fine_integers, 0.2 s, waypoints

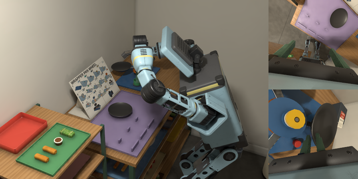R 437 -712 934, 10 -64 -76, 14 -75 65, 17. L 425 76 1266, 0 0 -100, 0 -100 0, 110. Base. Camera 286 1674 2193, 9 -84 -54, -99 -10 0
43723,-71217,93375,24238,2170,606,1666,42521,7616,126627,31395,12,72,11000,0,0,0

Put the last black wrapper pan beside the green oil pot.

43591,-67827,95283,24264,2290,561,1666,42492,7635,126599,31413,-5,20,11000,2,-3,-1
